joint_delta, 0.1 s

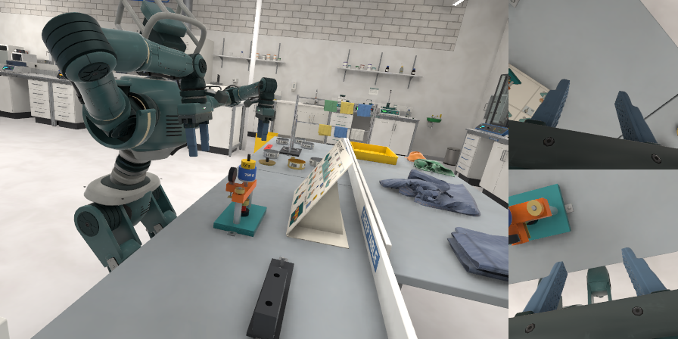R joints 139 55 -101 142 -60 86 84, 267 -177 261, 17 0 -98, 0 -100 0, 69. L joints 124 79 -103 124 -73 103 -105, 332 329 233, 0 0 -100, -48 88 0, 57. Torso joints 350. Base. Camera 571 -902 448, -19 94 -28, 97 23 11

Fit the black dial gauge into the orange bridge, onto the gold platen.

done
